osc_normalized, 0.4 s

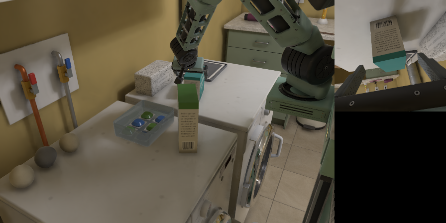R 640 -183 130, 19 -68 -71, 97 26 0, 108. Camera 177 785 591, 44 -74 -51, -86 -50 -3

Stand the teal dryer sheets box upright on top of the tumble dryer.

[-0.058, 0.225, 0.481, 0.000, 0.000, 0.000, -0.97]
